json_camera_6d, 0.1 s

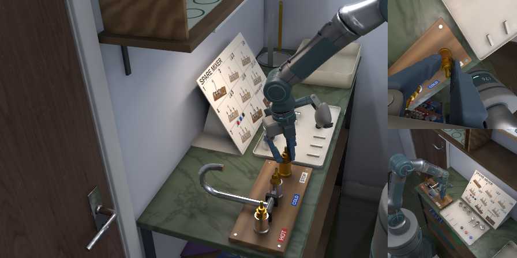R 288 79 1369, 23 80 56, 95 -30 3, 24. Base. Camera 924, -8 -83 -55
{"arm": {"position": [0.288, 0.079, 1.369], "rotation": [-0.189, -0.525, 0.830, 0.954, -0.298, 0.029], "gripper": 0.024}, "base": [0.000, 0.000, 0.000]}

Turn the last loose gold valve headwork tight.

{"arm": {"position": [0.287, 0.082, 1.363], "rotation": [0.301, -0.543, 0.784, 0.927, -0.028, -0.375], "gripper": 0.000}, "base": [0.000, 0.000, 0.000]}
